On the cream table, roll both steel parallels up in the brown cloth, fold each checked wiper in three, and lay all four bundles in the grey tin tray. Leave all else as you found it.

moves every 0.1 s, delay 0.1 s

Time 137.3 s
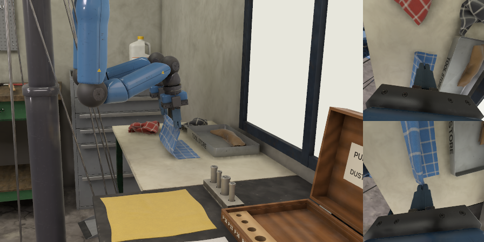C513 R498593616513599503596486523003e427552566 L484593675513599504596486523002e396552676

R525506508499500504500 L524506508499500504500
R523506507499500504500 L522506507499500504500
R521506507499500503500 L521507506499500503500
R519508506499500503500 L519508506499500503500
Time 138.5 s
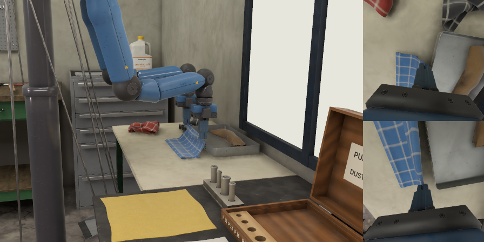C513 R522606623500600499597501523003e453549583 L508606682499600500597500523002e428549677

R506508502 L506508502
R504507502 L505507501
R503506501 L503505501
L502503501
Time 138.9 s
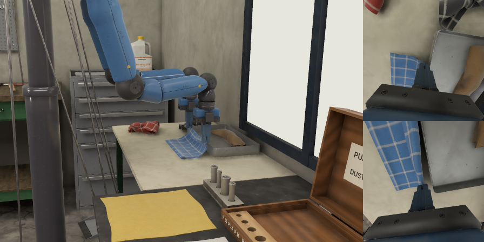C513 R524609623500600499597500523003e455549584 L510610682500600500597500523002e431549677

R501500500
hold
hold
hold
R495496499 L495495499
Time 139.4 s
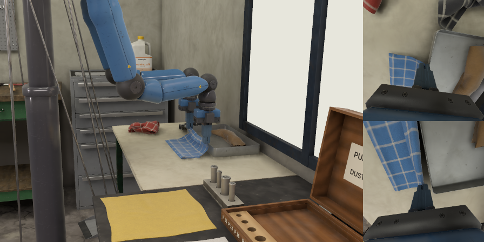C513 R525610623500600499597500523003e456549584 L511610682500600500597500523002e431549677

R491492497501500499500 L490491497500500499500
R487488496501500498500 L487488496500500498500
R484486495501500498500 L484487495500500498500
R483485494501500498500 L483485494500500498500
